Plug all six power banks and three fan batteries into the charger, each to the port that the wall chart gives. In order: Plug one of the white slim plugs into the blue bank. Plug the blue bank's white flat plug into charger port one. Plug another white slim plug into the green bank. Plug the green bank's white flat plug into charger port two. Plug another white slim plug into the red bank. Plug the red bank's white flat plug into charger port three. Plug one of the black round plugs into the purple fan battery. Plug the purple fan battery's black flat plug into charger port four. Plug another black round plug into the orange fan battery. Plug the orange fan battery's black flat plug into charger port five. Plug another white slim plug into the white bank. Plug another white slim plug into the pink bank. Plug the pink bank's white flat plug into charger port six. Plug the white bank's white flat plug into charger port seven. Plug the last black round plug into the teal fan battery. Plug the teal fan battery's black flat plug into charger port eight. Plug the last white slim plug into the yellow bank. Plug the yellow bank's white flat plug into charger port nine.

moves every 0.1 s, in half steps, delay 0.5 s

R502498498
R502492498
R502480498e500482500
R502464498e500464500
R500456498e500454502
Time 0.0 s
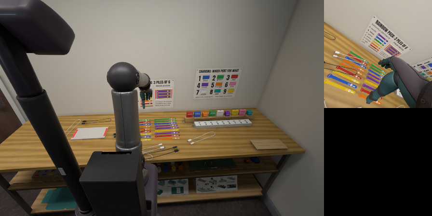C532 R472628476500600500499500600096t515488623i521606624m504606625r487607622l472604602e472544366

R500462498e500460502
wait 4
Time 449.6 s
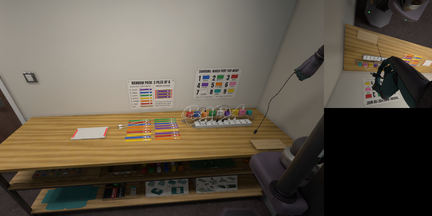C532 R703572463516549586460582460001t518535606i520557607m507545563r490543556l478542551e722563356

hold
Rt501508497i500492496
hold
hold
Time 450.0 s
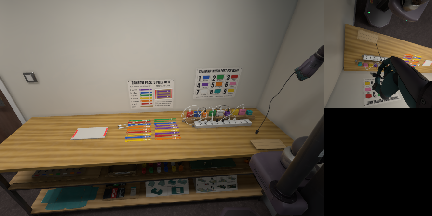C532 R703572463516549586460582460001t518535606i520557607m507545563r490543556l478542551e722563356

hold
hold
R500524500500502500500
R500552504
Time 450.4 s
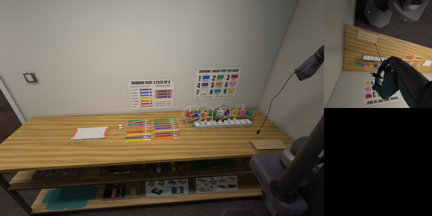C532 R703572463516549586460582460000t518536606i519557607m507545563r490543556l478542551e722563356

R501588514500506498500
R500612526500510496500
R498624544501516494500
R495626559501518494500t502510495i502490494
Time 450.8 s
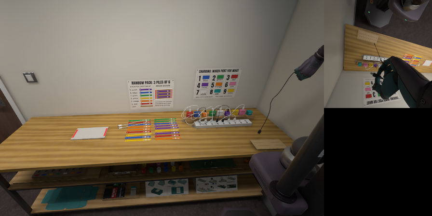C532 R703572463516549586460582460000t518536606i519557608m507545563r490543556l478542551e722563356

R494622573503518494500t502512494i503488493
R495618581504516496500t502514493i503487492
R497614587504512500500t502515491i503485490
R497612589506506505500t502517490i504483489
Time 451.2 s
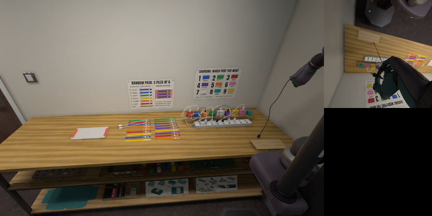C532 R703586465520549585459583462000t518536606i519557608m507545563r490543556l478542551e725566355

R500612590509500511500t502518489i504483488
R500612590511494515500i504482488
R502610592512490521500
R502610592512488527500
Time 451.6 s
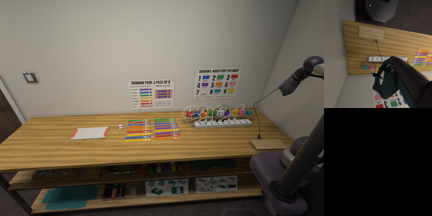C532 R703606477530547583458585467000t518536606i518557608m507545563r490543556l478542551e725565361

R504608594511488535500
R504608594510490543500
R504606596510492551500
R502604596511496557500
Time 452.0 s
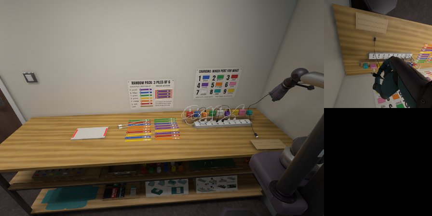C532 R703623492527545585453583471000t518536606i518556608m507545563r490543556l478542551e728571374

R502602594509500563500
R502598590510504565500
R501594586512506569500
R501590584512510569500
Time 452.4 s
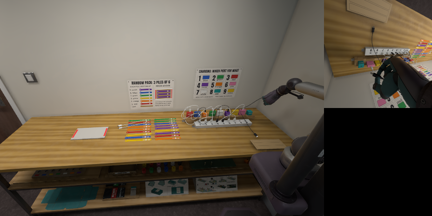C532 R703640507513544589439574472000t518536606i518556608m507545563r490543556l478542551e736588386

R501586580514512571500
R498584576514514569500
R498574566515516561500
R498562552512514549500e447594535
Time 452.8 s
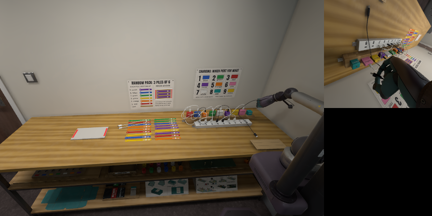C532 R703656523498542591417551475000t518536606i518556608m507545563r490543556l478542551e740615396

R499540532509510531500e466554521
R499520516505506516500t502517491i504483489
Rt502512494i503487492m500500499r499501499
Rt501508496i502491494
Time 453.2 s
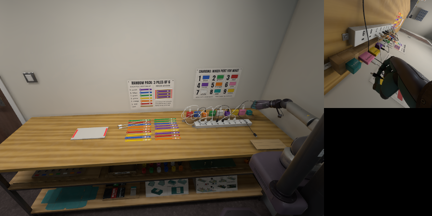C532 R703669536489533594403517483000t518536606i518556608m507545563r490543556l478542551e735642405

hold
hold
Rm500500501
hold
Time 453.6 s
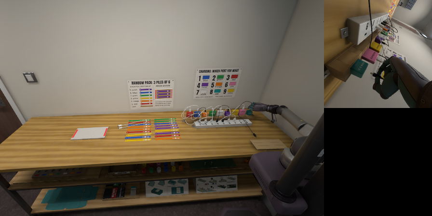C532 R703676542489526596401500488000t518536606i518556608m507545563r490543556l478542551e728653409

hold
hold
Rr500500501
hold
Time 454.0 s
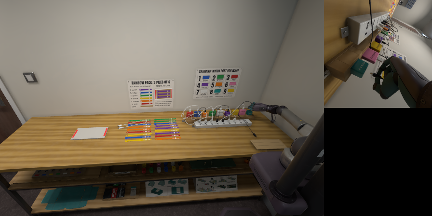C532 R703676542489526596401500489000t518536606i519556608m507545562r489544555l478542550e728654409

R498502498500502500500
R500510498498506500500
R500516498496508502500e502502498
R500516498e502498498
R498512500e498500502
R498510498
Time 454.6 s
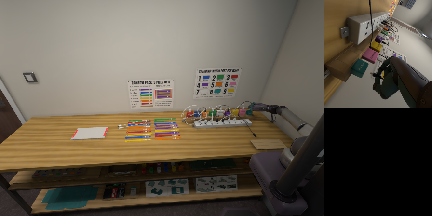C532 R703676542489526596401500489000t518536606i519556608m507545563r490544556l478542551e728654409

R498508498
R498506498
R498504498e500494504
R494502499
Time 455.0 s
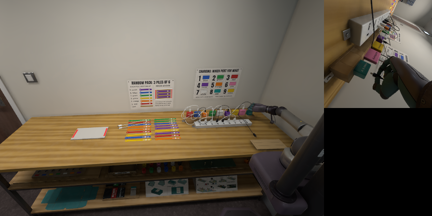C532 R703678542492527596400499492000t518536606i519556608m507545563r490544556l478542551e728654408

hold
R498500500
R502500502
R504500500
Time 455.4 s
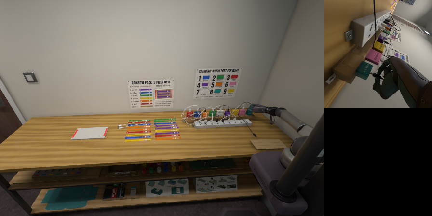C532 R703680542492528596400499493000t518536606i519556608m507545563r490544556l478542551e728655408

R504500498t501509496i502490494
R499500494t501511495i502489493
R497502494t501508497i502491495r500500499
R498504496t501510495i502489493
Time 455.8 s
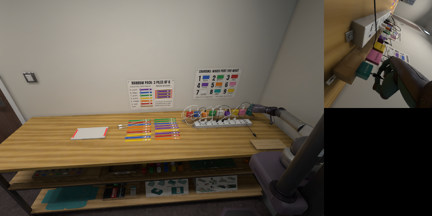C532 R703680542492528596400499493000t518535606i519556608m507545563r490544556l478542551e728654409

R498504500t501512494i501487492
Rt502514492i502486490
Rt502516491i502484489
Rt503518490i503483487
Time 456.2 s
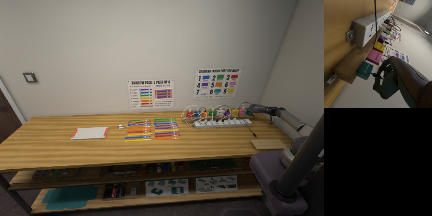C532 R703680542492528596400499492000t518536606i520556608m507545563r490544556l478542551e728654409

Rt503519489i503482487
Ri504482487
hold
hold
